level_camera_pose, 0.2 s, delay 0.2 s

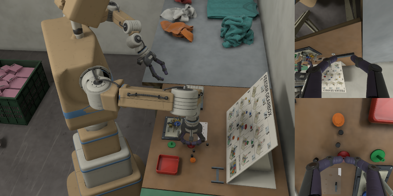R 120 1190 1005, 0 100 0, -99 0 17, 2, tips 0 -10 130, 0 9 130. L 12 1087 1395, 58 76 -28, 43 0 90, 35, tips 0 26 146, 0 -25 147. Base. Camera 1196, -4 66 75, 100 7 0
R530798501500600500401500517002t500500500i500500500 L503772599558576472543500590035t500500500i500500500 B500500500

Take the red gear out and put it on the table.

R530798501500600500401500517013t500495500i500505500 L503772599558576472543500590034
